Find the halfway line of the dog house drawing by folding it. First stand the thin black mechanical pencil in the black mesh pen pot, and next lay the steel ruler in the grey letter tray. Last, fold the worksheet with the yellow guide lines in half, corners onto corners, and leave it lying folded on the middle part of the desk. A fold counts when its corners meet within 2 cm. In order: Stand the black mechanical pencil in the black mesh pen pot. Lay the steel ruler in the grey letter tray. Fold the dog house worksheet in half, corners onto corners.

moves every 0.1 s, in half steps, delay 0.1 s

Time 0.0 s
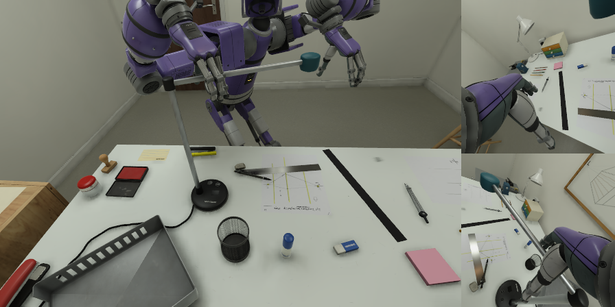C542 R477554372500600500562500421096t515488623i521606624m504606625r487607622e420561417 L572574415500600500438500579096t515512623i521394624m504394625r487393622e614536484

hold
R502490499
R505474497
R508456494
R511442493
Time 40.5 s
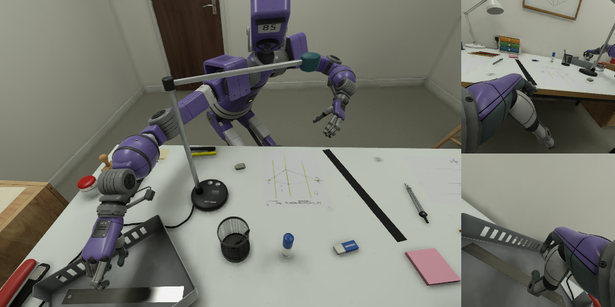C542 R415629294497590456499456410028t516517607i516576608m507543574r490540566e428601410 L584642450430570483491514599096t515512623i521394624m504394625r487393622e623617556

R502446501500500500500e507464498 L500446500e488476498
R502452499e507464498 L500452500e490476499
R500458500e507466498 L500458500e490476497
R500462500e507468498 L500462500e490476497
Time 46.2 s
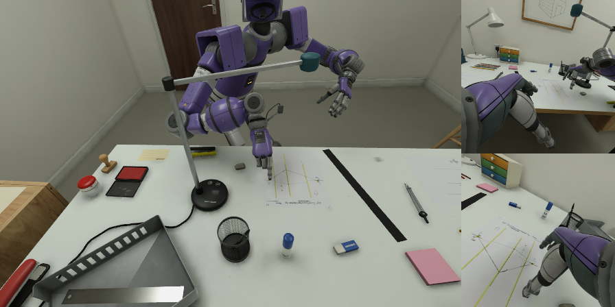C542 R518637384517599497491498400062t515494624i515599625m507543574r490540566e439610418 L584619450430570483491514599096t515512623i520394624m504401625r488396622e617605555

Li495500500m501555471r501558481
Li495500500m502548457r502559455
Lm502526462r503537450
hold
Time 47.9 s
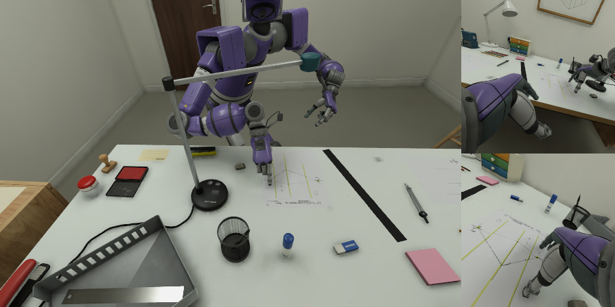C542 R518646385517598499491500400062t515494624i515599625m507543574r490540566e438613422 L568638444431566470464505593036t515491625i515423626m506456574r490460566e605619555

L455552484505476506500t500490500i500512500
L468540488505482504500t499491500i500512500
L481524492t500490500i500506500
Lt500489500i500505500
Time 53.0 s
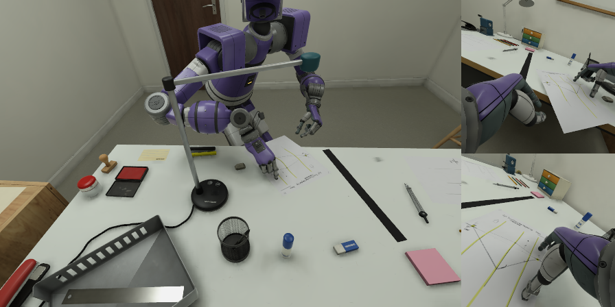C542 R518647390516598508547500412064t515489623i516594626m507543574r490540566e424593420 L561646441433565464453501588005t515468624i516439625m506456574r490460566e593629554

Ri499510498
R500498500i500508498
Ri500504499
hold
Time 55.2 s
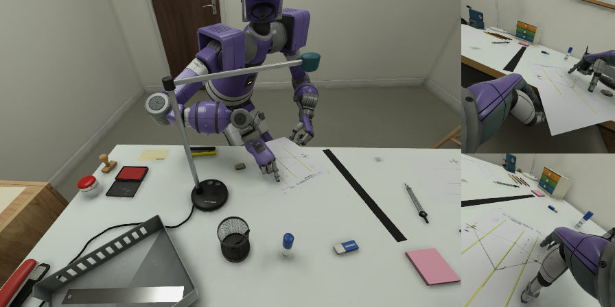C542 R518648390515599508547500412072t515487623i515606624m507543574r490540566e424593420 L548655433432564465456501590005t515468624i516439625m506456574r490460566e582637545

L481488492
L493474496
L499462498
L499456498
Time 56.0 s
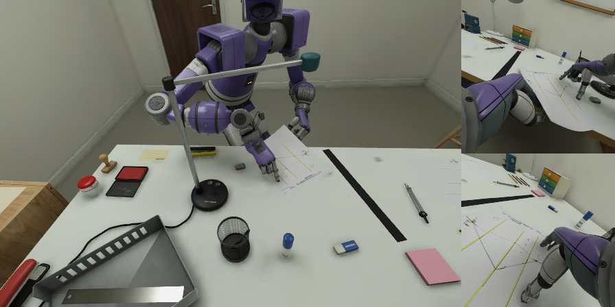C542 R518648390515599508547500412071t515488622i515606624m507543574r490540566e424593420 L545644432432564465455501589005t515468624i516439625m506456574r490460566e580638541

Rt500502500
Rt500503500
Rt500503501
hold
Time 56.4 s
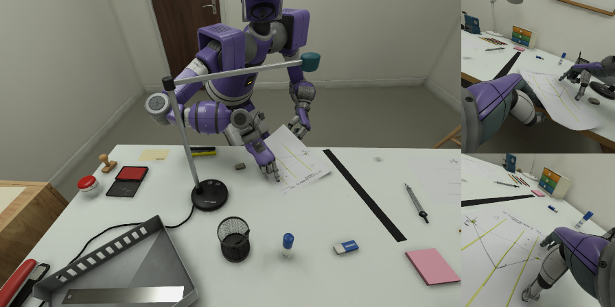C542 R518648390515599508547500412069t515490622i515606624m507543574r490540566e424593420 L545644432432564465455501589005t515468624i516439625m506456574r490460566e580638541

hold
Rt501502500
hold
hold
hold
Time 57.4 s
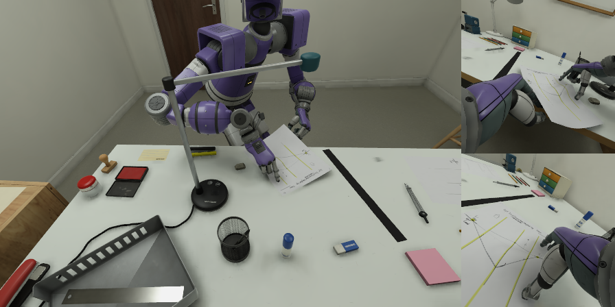C542 R518648390515599508547500412068t516491623i515605623m507543574r490540566e424593420 L545644432432564465455501589005t515468624i516439625m506456574r490460566e580638541

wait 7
Ri500498500
Ri500497501 L501500498t500506500i499493500
R501504498499500498500i500496501 L504500493t500512500i499488500
R503504497i500495502 L505500489t500516500i500483500
R504504495i500494502 L506500485t500518500i500482500
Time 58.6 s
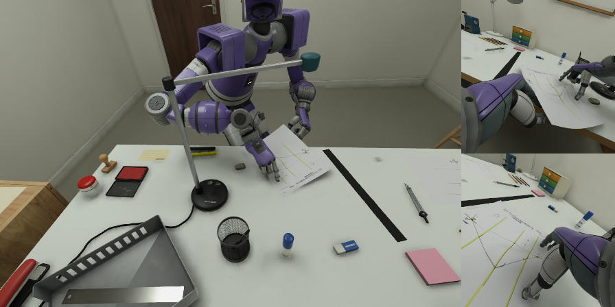C542 R518647390516598508547500412067t516491623i515603624m507543574r490540566e424593420 L546644431432564465455501589017t515476624i515431625m506456574r490460566e581638540

R504504493i500495501 L507500483t500518500i500482500
R505504491i501496501 L510498482t500518500i500483500
R505504489 L510498482t500518500i500486501
R506504487i501498501 L510500480t500517498i500484498
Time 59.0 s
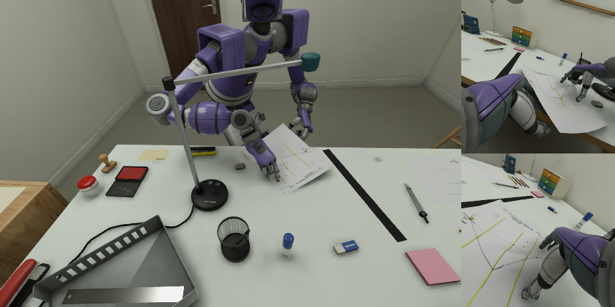C542 R519647388516598507547499412064t516491623i515597626m507543574r490540566e425594420 L547644428432564465455501589052t515498625i515407625m506456574r490460566e582639536

R506506485 L513500477i500490498
R509506484i500499500 L514500475
R510506482 L514500473
R510506482i499501499 L512500472
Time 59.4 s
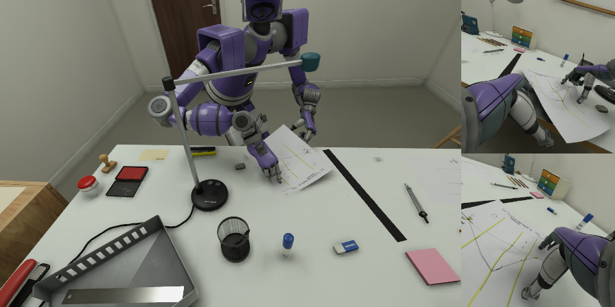C542 R521647385516598507547498412063t516492623i516596626m507543574r490540566e427597419 L550644422432564465455501589071t515512623i515395624m506456574r490460566e583638531

R510506480t499501500 L515500471
R510506480i499501500 L514500473
R511504478 L515500471
R511504478 L515500469
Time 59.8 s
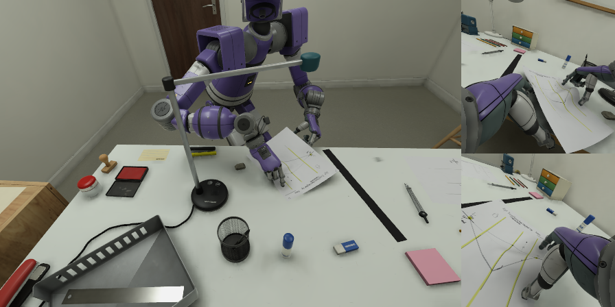C542 R523647381516598507547499412064t516491623i515597626m507543574r490540566e430599418 L552644417432564465455501589072t515512623i515395624m506456574r490460566e584638526

R511506478i500499500 L515500469
R511506478 L515500471
R510506480 L515500471
R510506480 L515500471
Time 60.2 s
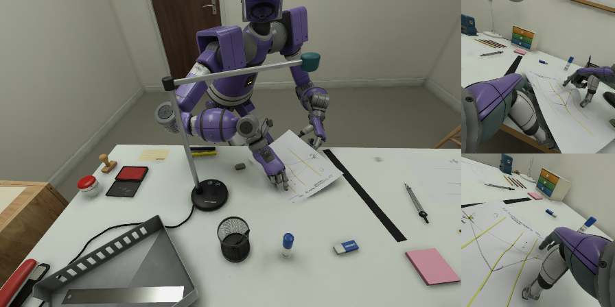C542 R525647377516598507547499412063t515492623i515596626m507543574r490540566e433602417 L555644411432564465455501589072t515512623i515395624m506456574r490460566e586637520

R510506480 L514500473
R508506479 L514500475
R508506481 L514500475
R508506486i500499500 L513500477
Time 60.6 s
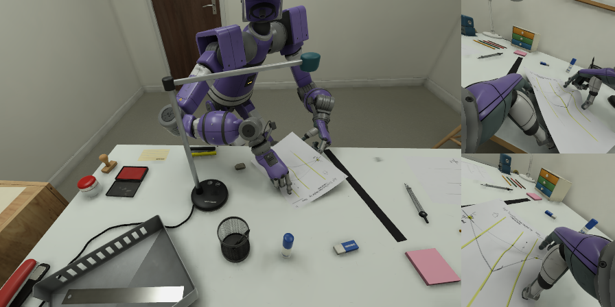C542 R527647372516598507547499412063t515492623i515596626m507543574r490540566e436603416 L558643405432564465455501590072t515512623i515395624m506456574r490460566e587636515

R508506488 L511500478
R506506487 L511500478
R505506489 L510500480
R505506491 L509500484
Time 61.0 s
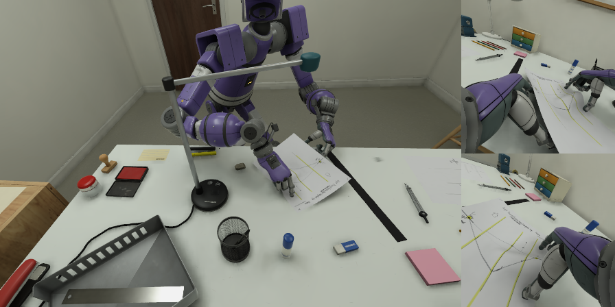C542 R528647370516598507547499412063t515492623i516595626m507543574r490540566e438605415 L560643400432564465455501590072t515512623i515395624m506456574r490460566e588634511

R504506495i500499500 L508500486
R501506496i500499501 L506500487e509494490
R501506498i500498501 L503502490
hold
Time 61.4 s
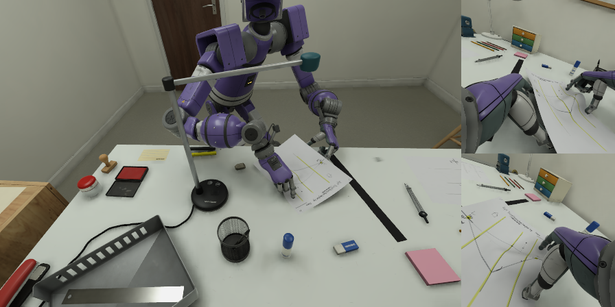C542 R528647369516598507547498412062t515492623i516595626m507543574r490540566e438605414 L562643398432564465455501589072t515512623i515395624m506456574r490460566e589633509

Ri500499500
L500500500
Ri500501500
hold
hold
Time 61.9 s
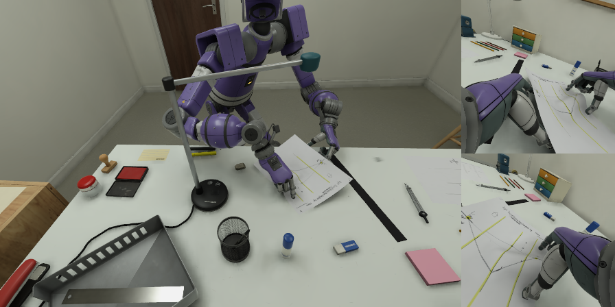C542 R528647369516598507547498412062t515492623i516596626m507543574r490540566e438605414 L562643398432564465455501589072t515512623i515395624m506456574r490460566e589633509

Ri500501500
Rt501500500
Ri500502499
R500506500i500502499
Ri499503499
hold
Rt501500500
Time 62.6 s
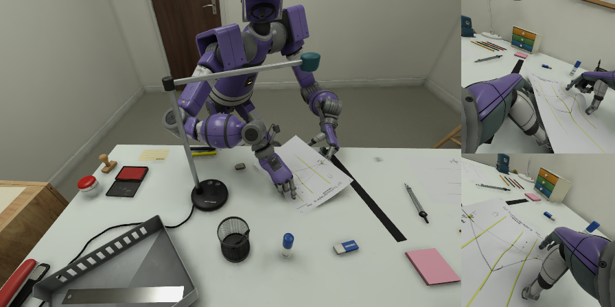C542 R528647369516598507547499412064t516492623i515599625m507543574r490540566e439605414 L562643398432564465455501589072t515512623i515395624m506456574r490460566e589633509

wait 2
Rt501500500i500499500
Rt502500500
hold
Ri500498500
hold
Ri500497501
hold
Ri500496501
Rt500500501i501496501
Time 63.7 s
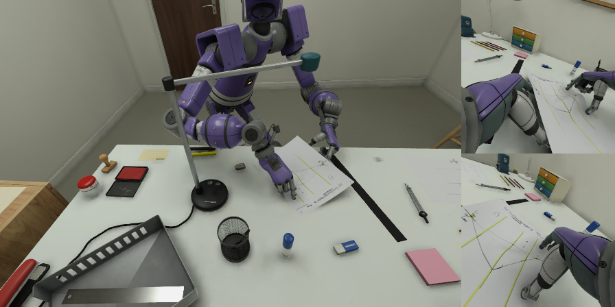C542 R529647368516598507547499412064t518491622i515598626m507543574r490540566e439605414 L562643398432564465455501589072t515512623i515395624m506456574r490460566e589633509

Ri501496501
Rt499502500i501496501
Rt498501500i500496501
hold
Rt498501501
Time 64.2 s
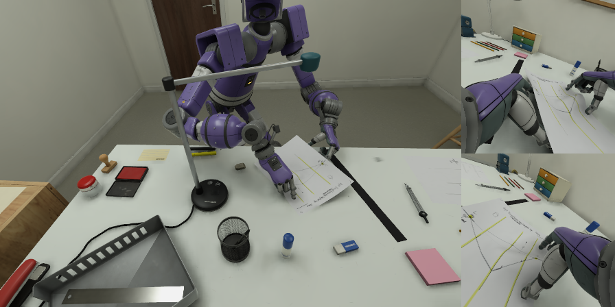C542 R529647368516598507547499412063t516491623i516596626m507543574r490540566e439605414 L562643398432564465455501589072t515512623i515395624m506456574r490460566e589633509

Rt499502500
Rt499501500
Ri500498500
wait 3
Rt500500499
hold
hold
Rt500499501
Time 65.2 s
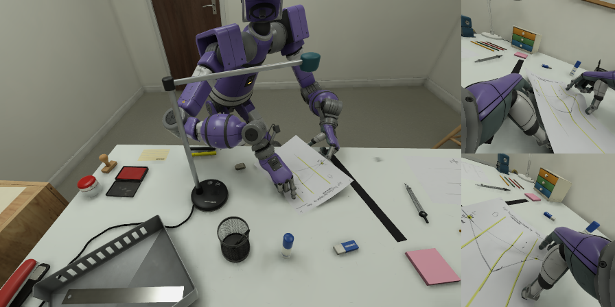C542 R529647369516598507547499412063t516492622i516596626m507543574r490540566e439605414 L562643398432564465455501589072t515512623i515395624m506456574r490460566e589633509

Rt499497501i499497501
Ri500497501
R499504502500500500500i500497501
R498502501494500498500
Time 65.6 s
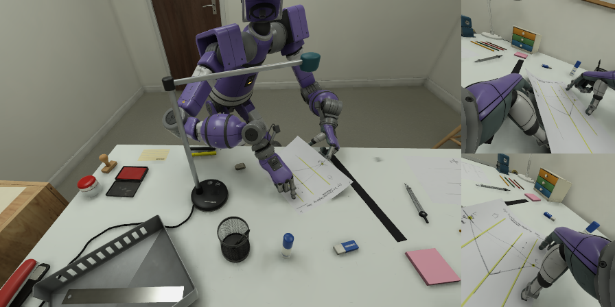C542 R529647369516598507547498412065t516489623i515595626m507543574r490540566e439605414 L562643398432564465455501589072t515512623i515395624m506456574r490460566e589633509

R497500503491500495500i500498500
R499500504493500496500i500502499
R499502502496500499500t499501500i500510498
Rt499501500i500511498
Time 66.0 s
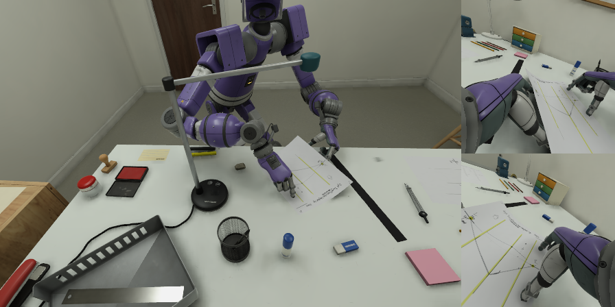C542 R528647369518598502547493412067t516489623i515598626m507543574r490540566e437605416 L562643398432564465455501589072t515512623i515395624m506456574r490460566e589633509

Ri500508498
Rt498502500
hold
Rt498503500
hold
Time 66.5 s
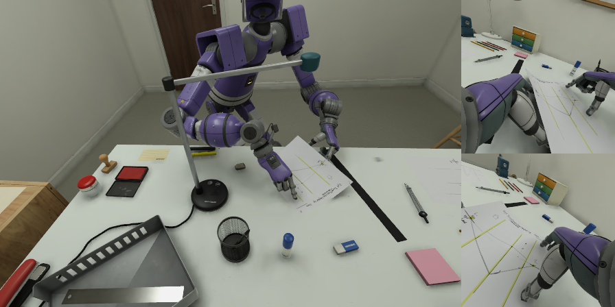C542 R528647369518598503547494412069t515490623i515605624m507543574r490540566e437605416 L562643398432564465455501589072t515512623i515395624m506456574r490460566e589633509

Rt498503500
hold
Rt499503501
hold
hold
hold
Rt499502500
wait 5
Rt499502501
hold
hold
Rt499502500
hold
hold
hold
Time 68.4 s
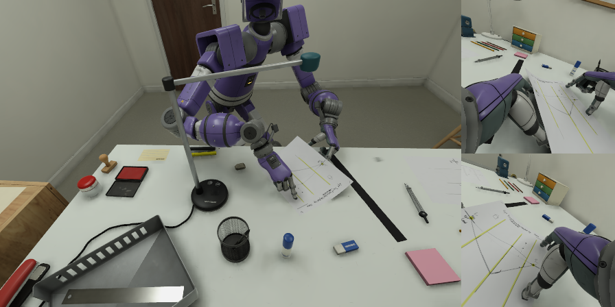C542 R528647369518598503547494412068t516491623i515605624m507543574r490540566e437605415 L562643398432564465455501589072t515512623i515395624m506456574r490460566e589633509

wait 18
Rt500502500
hold
Rt500502501
hold
hold
hold
Rt500501500
Rt499501500
hold
Rt499501500
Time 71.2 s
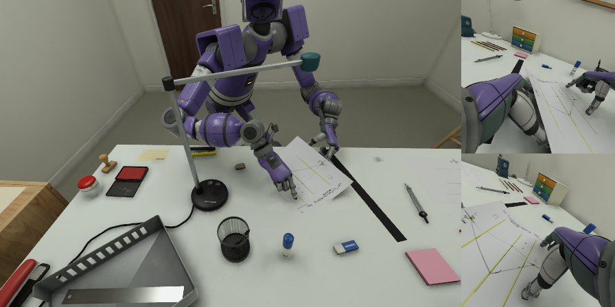C542 R528647369518598503547494412068t515491623i515605624m507543574r490540566e437605415 L562643398432564465455501589072t515512623i515395624m506456574r490460566e589633509

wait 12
R501508498506500502500 L504498495500502500500
R502510499509500505500 L506494487
R502508499507500504500 L509494484500502500500
L507492483500504500500
Rt500501500 L500484485
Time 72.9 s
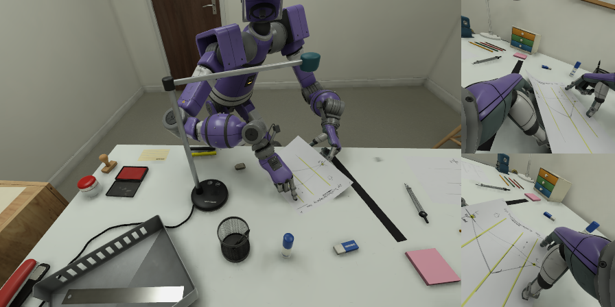C542 R529647369516599507547499412068t515491623i515605624m507543574r490540566e439605414 L563642396431564466457501590072t515512623i515395624m506456574r490460566e590632506

R500504500 L491476487
L482464484
L475458480e505484470
L468458474e512478466
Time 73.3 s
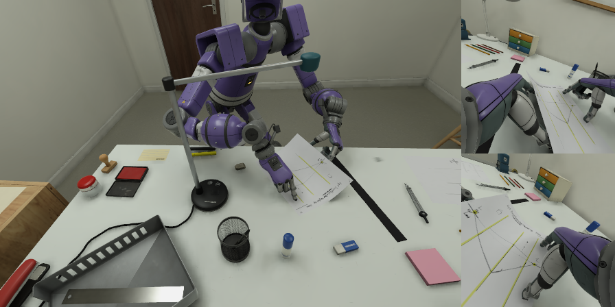C542 R529647369516599507547499412068t515491623i515605624m507543574r490540566e439605414 L560637392431564467458501591072t515512623i515395624m506456574r490460566e590630501

Rt501501500 L464464473e515474465
L460472473e507478462
L456476474502500499500e494484463
L452486473503500497500e480490463
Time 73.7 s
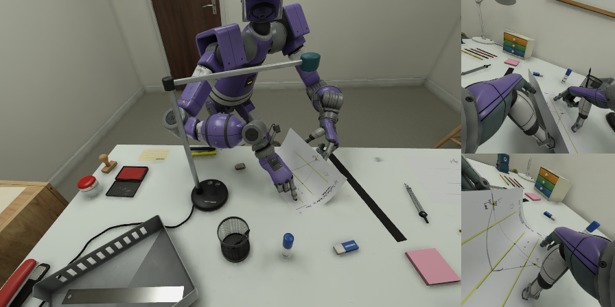C542 R528647369516599507547499412068t515491623i515605624m507543574r490540566e439605414 L553630387431564467458501591072t515512623i515395624m506456574r490460566e591625493

L450492472502500494500
L449506474502500492500
L452518477505500489500
L463532483506500485500
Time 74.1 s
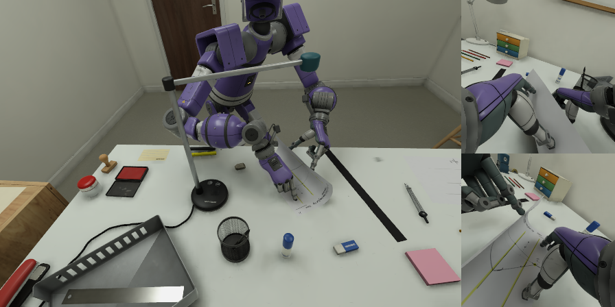C542 R528647369515599507547499412068t515491623i515605624m507543574r490540566e439605414 L542629382434568469458501591072t515512623i515395624m506456574r490460566e585624486

L478542489506498485500
L489544495506498487500
L495536496505500491500
L499520498504500495500
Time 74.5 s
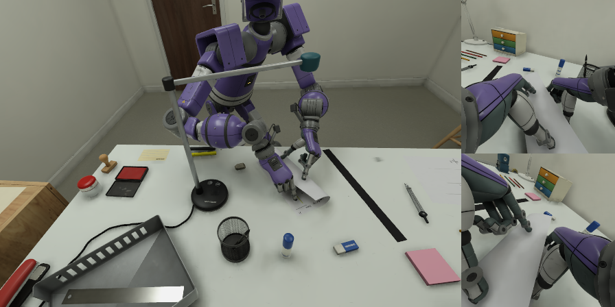C542 R528647369515599507547499412068t515491623i515605624m507543574r490540566e439605414 L538638380441576472457501590072t515512623i515395624m506456574r490460566e581624484

hold
Rt501501500
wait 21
Rt502501501
hold
Rt502501500
hold
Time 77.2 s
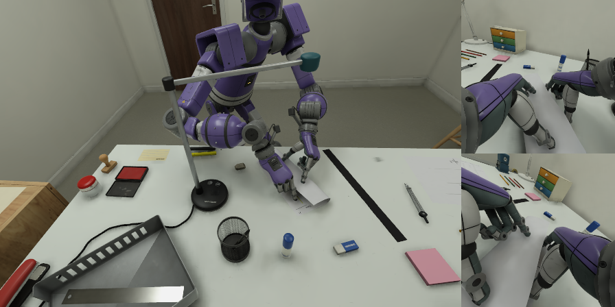C542 R528647369515599507547499412069t516491622i515605624m507543574r490540566e439605414 L538639380442577472457500590072t515512623i515395624m506456574r490460566e581624484

Rt501501500
hold
hold
hold
hold
hold
hold
hold
Rt500501500
hold
hold
hold
hold
hold
hold
hold
hold
hold
Rt500501500
hold
hold
hold
hold
hold
hold
hold
hold
hold
hold
hold
hold
hold
hold
Rt500501500
Rt499501500
hold
hold
hold
hold
hold
hold
hold
Rt500501500
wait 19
Rt501501501
hold
hold
hold
hold
hold
hold
hold
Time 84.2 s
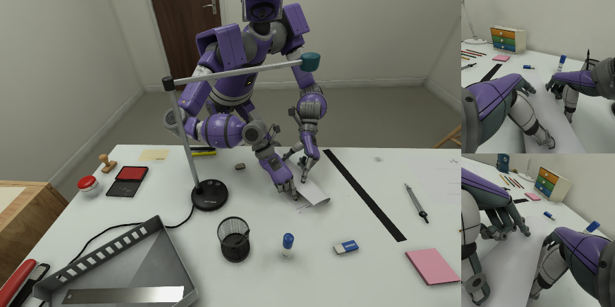C542 R528647369515599507547499412068t516491623i515605624m507543574r490540566e439605414 L538639380442577472457500590072t515512623i515395624m506456574r490460566e581624484

hold
hold
hold
hold
hold
hold
hold
Rt501502500
hold
Rt501501500
hold
R500504500
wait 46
Rt501501500
hold
hold
hold
hold
hold
hold
hold
hold
hold
hold
R492492498501502498500
R481482492501502496500
R470478489502506492500t500498501
R460480486505508489500t499496501
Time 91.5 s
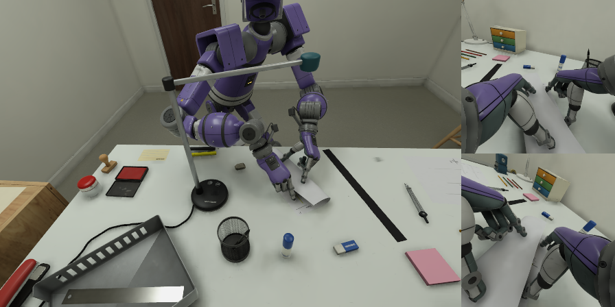C542 R525645367518598508545499411068t517491623i515605624m507543574r490540566e435602415 L538639380442577472457500590072t515512623i515395624m506456574r490460566e581624484

R458484485508510488500t498497500 L496504499501504498500
R460484486508508488500e458450506 L490508497501508496500
R470488489505508489500e470456503 L489510497502508494500
R478490491504506493500 L488510498502508494500
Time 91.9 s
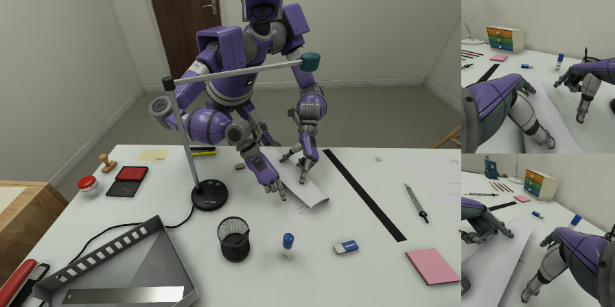C542 R518641365527596511540500408071t515488623i515605624m507543574r490540566e427592416 L537640380443578475461501592072t515512623i515395624m506456574r490460566e581624483

L488510498502508494500
L489510497501508496500
L489508497501508496500e508486488
L489508497502508494500e514482488
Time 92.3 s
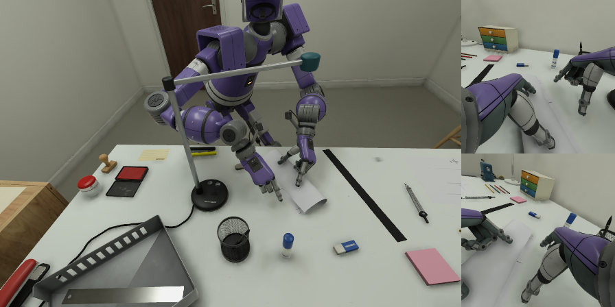C542 R516641365529595512539500408071t515488623i515605624m507543574r490540566e426590417 L534643379444581479467501594072t515512623i515395624m506456574r490460566e581622481

L490510497502508494500e514482488
L490508497501508496500e509486490
L496504499e506492495
Le502496499
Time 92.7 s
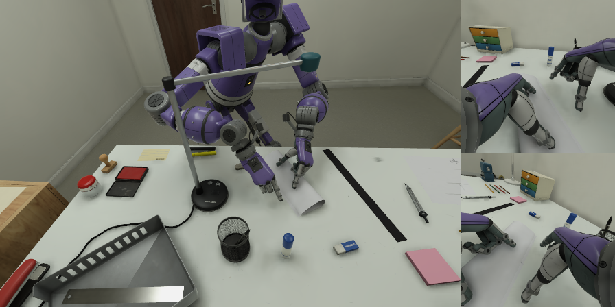C542 R516641365528595512539500408071t515488623i515605624m507543574r490540566e426590417 L533644379446582482471501596072t515512623i515395624m506456574r490460566e583619479

hold
hold
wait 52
R517502507501500496500 L494502498
R533506516504502493500 L490504497500502500500
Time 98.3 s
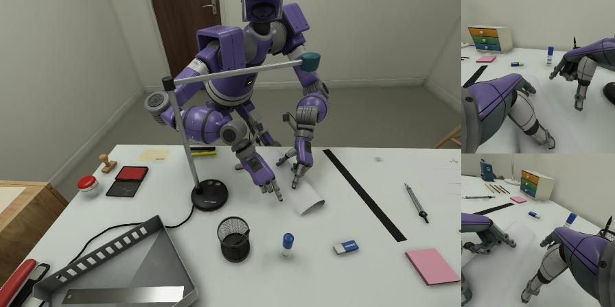C542 R517641365529595512539500408071t515488623i515605624m507543574r490540566e427591417 L533644379445582482471501596072t515512623i515395624m506456574r490460566e583619479

R544510521505502491500
R542516521505502491500
R531520514
R517524507
